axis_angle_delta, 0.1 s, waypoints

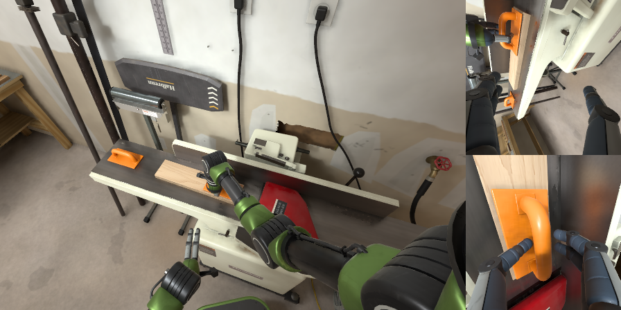R 627 -64 69, 46 -26 -85, 74 -42 53, 33, tips 0 -26 146, 12 24 147, -12 24 146. L 345 75 109, 75 -12 -64, -64 11 -76, 126, tips 0 75 145, 12 -74 147, -12 -74 147. Base. Camera 106 -13 948, 60 -11 -79, -18 -98 0

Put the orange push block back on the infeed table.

right position: -0.4 0.1 0.6; rotation: 0.31 0.78 -0.55 0.2; thumb: 0.0 0.0 0.0; index: 0.0 0.0 0.0; middle: 0.0 0.0 0.0
left position: 0.0 0.0 0.0; rotation: -0.45 -0.84 0.31 0.5; thumb: 0.0 0.0 0.0
base: 0.0 0.0 0.0
